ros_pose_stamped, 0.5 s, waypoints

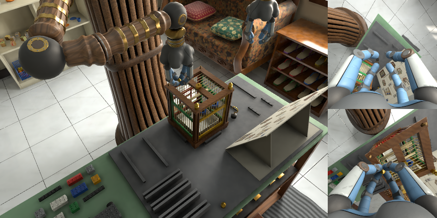R 438 -70 313, -1 4 -100, 97 26 0, 8, tips 0 -12 177, 13 -1 178, 0 15 177, -14 1 177. L 460 363 341, 0 0 -100, 9 100 0, 36, tips 0 28 179, 28 0 179, 0 -28 179, -28 1 178. Base. Camera 1054 -528 973, -58 35 -73, 58 81 -7
right_pose: {position: {x: 0.4379, y: -0.0698, z: 0.3133}, orientation: {x: -0.609, y: -0.793, z: -0.013, w: 0.018}}
right_gripper: {position: 0.0078}
right_thumb: {thumb_x: 0.0000, thumb_y: -0.0123, thumb_z: 0.1769}
right_index: {index_x: 0.0132, index_y: -0.0006, index_z: 0.1776}
right_middle: {middle_x: -0.0004, middle_y: 0.0152, middle_z: 0.1773}
right_ring: {ring_x: -0.0142, ring_y: 0.0007, ring_z: 0.1767}
left_pose: {position: {x: 0.4596, y: 0.3628, z: 0.3408}, orientation: {x: 0.043, y: 0.999, z: 0.001, w: 0.002}}
left_gripper: {position: 0.0363}
left_thumb: {thumb_x: 0.0000, thumb_y: 0.0283, thumb_z: 0.1791}
left_index: {index_x: 0.0278, index_y: -0.0001, index_z: 0.1788}
left_middle: {middle_x: 0.0003, middle_y: -0.0277, middle_z: 0.1787}
left_ring: {ring_x: -0.0277, ring_y: 0.0005, ring_z: 0.1782}
base: {forward: 0.0000, left: 0.0000, turn_left: 0.000}

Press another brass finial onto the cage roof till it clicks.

right_pose: {position: {x: 0.3995, y: 0.0397, z: 0.3272}, orientation: {x: -0.607, y: -0.795, z: -0.003, w: 0.003}}
right_gripper: {position: 0.0000}
right_thumb: {thumb_x: 0.0000, thumb_y: 0.0197, thumb_z: 0.1519}
right_index: {index_x: -0.0328, index_y: 0.0023, index_z: 0.1346}
right_middle: {middle_x: 0.0005, middle_y: -0.0322, middle_z: 0.1341}
right_ring: {ring_x: 0.0309, ring_y: -0.0003, ring_z: 0.1367}
left_pose: {position: {x: 0.4595, y: 0.3628, z: 0.3406}, orientation: {x: 0.043, y: 0.999, z: 0.000, w: 0.002}}
left_gripper: {position: 0.0357}
left_thumb: {thumb_x: 0.0000, thumb_y: 0.0276, thumb_z: 0.1782}
left_index: {index_x: 0.0277, index_y: -0.0007, index_z: 0.1783}
left_middle: {middle_x: 0.0009, middle_y: -0.0280, middle_z: 0.1779}
left_ring: {ring_x: -0.0284, ring_y: 0.0001, ring_z: 0.1785}
base: {forward: 0.0002, left: -0.0005, turn_left: 0.000}
